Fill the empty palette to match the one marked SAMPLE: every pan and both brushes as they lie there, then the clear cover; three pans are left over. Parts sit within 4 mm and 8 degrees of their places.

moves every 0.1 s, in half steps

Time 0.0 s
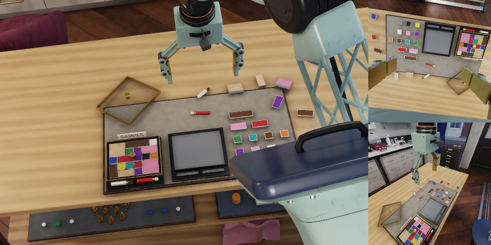C553 R490806516500600500400500491176e539656430

hold
B500505500
B500517500
B500533500
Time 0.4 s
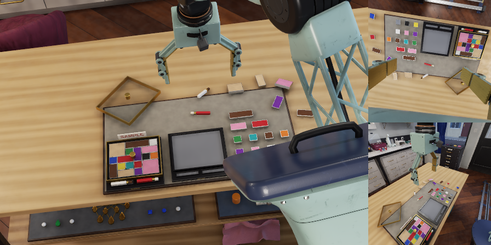C553 R486805515499600500400499491176e537656430

B500544500
B500547500
B500540500
B500526500
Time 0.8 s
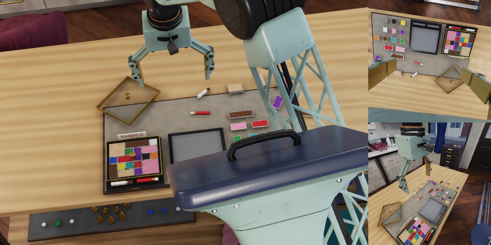C553 R468806514500600500400500491176e519656429

hold
hold
hold
hold
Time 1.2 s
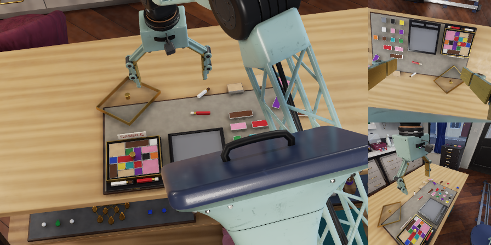C553 R467806514500600500400500491176e517656428

hold
hold
R513504496500500500460
R528512492500500500460
R551522486500500500460
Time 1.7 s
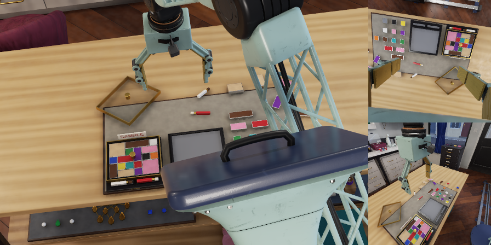C553 R471807513500600500400500491155e518655428

R570534481500500500460
R585544478500500500460
R591554475500500500460
R593558475500500500460
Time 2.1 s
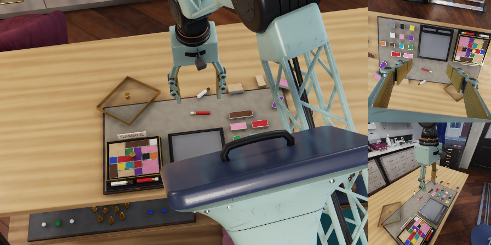C553 R488817508499600500400499491097e525653429

R593560475500500498460
R591560475498500498460
R589564474498498498460
R589566476
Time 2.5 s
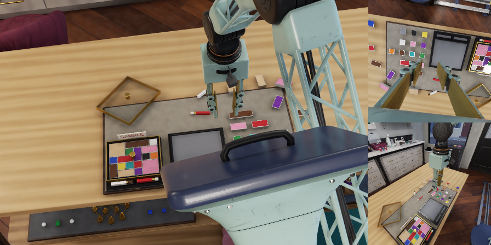C553 R507830503499600500401499490039e533653433

R587566476
R587568476
R585570476
R583572475
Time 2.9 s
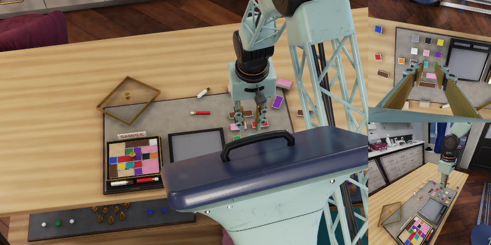C553 R525844498499600500401499490036e541657440

R579574477
R568568481
R555560485
R536546492
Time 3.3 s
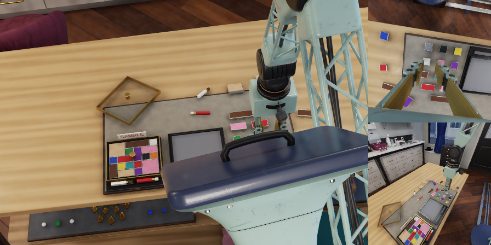C553 R538858494499600500401499490036e547664449

R517530497
R504514499
hold
hold
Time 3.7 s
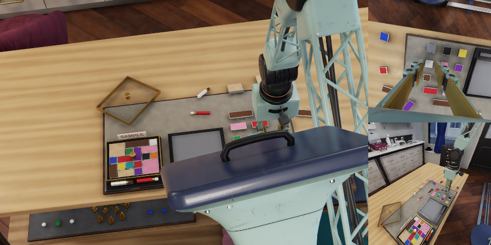C553 R539861494500600500401500490036e548666452

R502514498
R504526499500498498500
R504528499
R500518500
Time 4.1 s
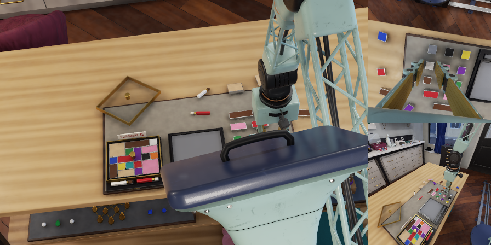C553 R540865494500600500401500489036e547669454

R500508500
hold
hold
R500500500500500500487
hold
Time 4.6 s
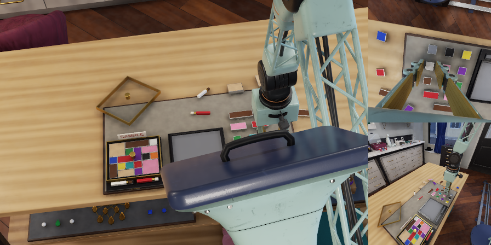C553 R540866494500600500401500489036e547670455

hold
hold
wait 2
R500500500500500500496
hold
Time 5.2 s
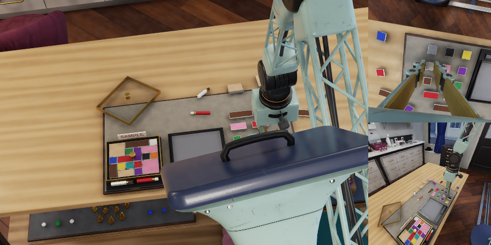C553 R540866494500600500401500489025e547670455

hold
R498488502
R491478503
R470468511
R448468520
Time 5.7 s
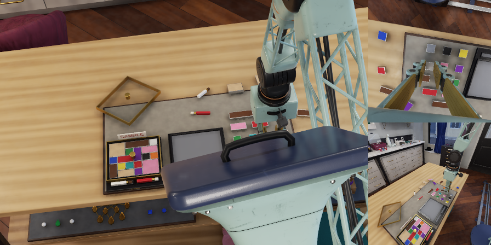C553 R537862495500600500401500489025e546668452

R427470526
R414476530
R409484533502502502500
R407490535
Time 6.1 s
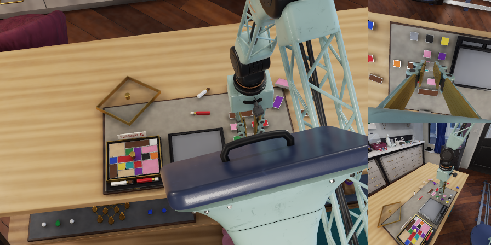C553 R521857501502600499401502490025e535667449

R409494533
R410500531
R418508529
R433514525502502502500
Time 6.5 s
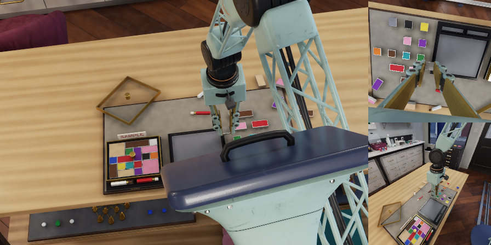C553 R503856507502600500401501490025e525672450

R457518515
R478518509501500504500
R491510503
hold
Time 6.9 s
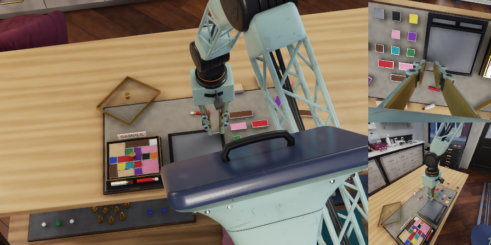C553 R496860510501600500400501491025e521675452

hold
R502500500
hold
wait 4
R498502500
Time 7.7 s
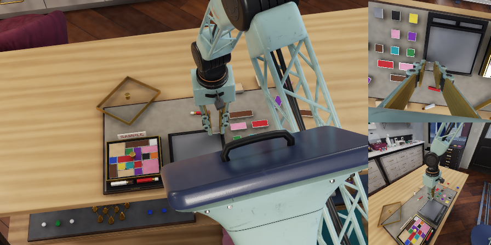C553 R497860510500600500400500491025e521675452

R496504499
R496508499
R498510500
R500512500
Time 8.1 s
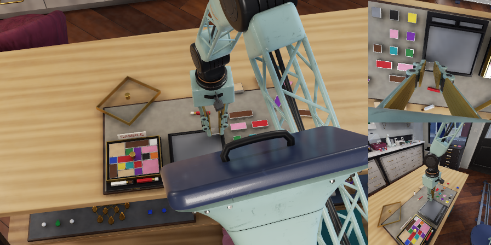C553 R496861510500600500400500491025e521676452

R502512500
R504512503
R505510505
R503506505
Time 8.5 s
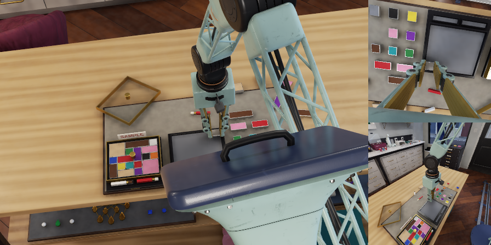C553 R497864510500600500400500491025e521678454

R501502504500500500514
R502500502500500500506
hold
hold
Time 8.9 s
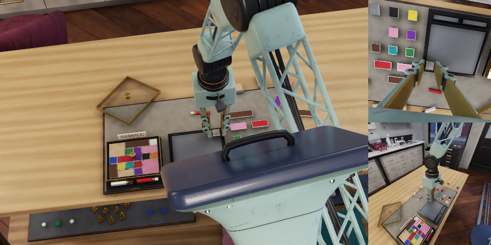C553 R497864510500600500400500491031e521678454

hold
hold
R500488500
R505474505500500498540
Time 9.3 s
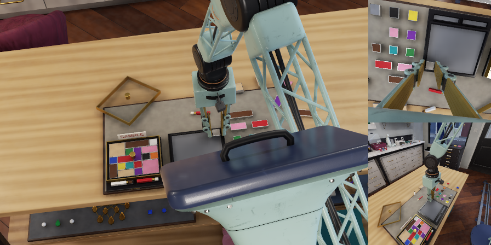C553 R497863510500600500400500491031e521678454

R525464522500500500540
R546468542500500500540
R567482560500500500540
R574496567500500500540
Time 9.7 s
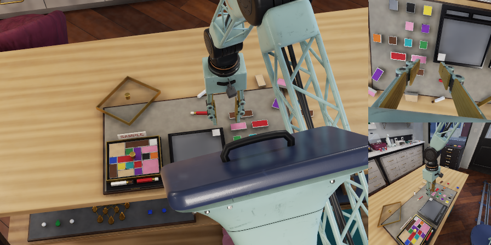C553 R507857520500600500400500490067e528675455

R570514565500502500528
R558524552
R535526530
R518522515
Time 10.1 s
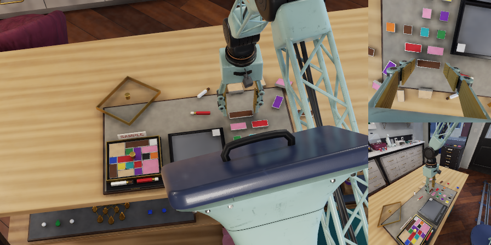C553 R517861529499600499400499491088e536681462

R505514505
hold
hold
hold
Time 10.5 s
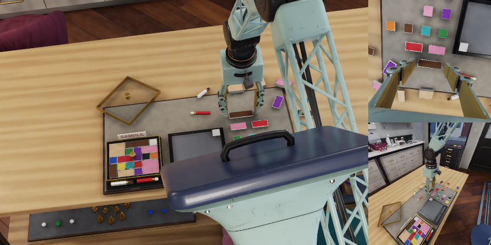C553 R518862529500600500400500491088e536682463

R498510498
R499518496
R498520498
R500516500500498500500
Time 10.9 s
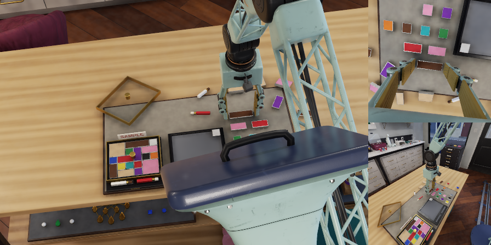C553 R518865529500600500400500491088e535683464

hold
R500506500
hold
R500500500500500500487
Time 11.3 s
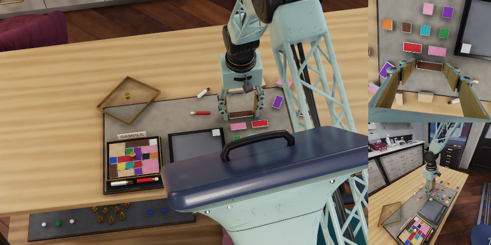C553 R518866529500600500400500490088e535684464

R500500500
hold
hold
hold
